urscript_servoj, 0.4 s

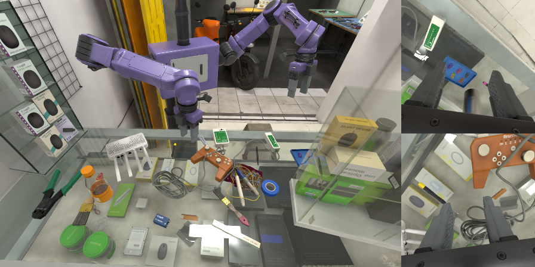R joints 132 34 53 100 -31 -91 142, 500 -154 1135, 1 -1 -100, 90 44 0, 42. L joints 158 42 27 95 -25 -88 53, 530 320 1225, 18 1 -98, -4 100 0, 60. Torso joints 834. Base. Camera 989 -319 1608, -68 30 -67, 40 91 -1
servoj([2.3099, 0.5942, 0.9264, 1.7429, -0.5423, -1.5945, 2.4704]) # right
rq_move(140) # right
servoj([2.7643, 0.7373, 0.4646, 1.6619, -0.4420, -1.5441, 0.9175]) # left
rq_move(91) # left
set_torso([0.834])
set_base([0.000, 0.000, 0.0000])

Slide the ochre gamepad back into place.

servoj([2.2482, 0.5136, 0.8590, 1.6810, -0.5851, -1.4585, 2.6472]) # right
servoj([2.7647, 0.7369, 0.4649, 1.6609, -0.4402, -1.5459, 0.9176]) # left
set_base([0.000, 0.000, -0.0001])
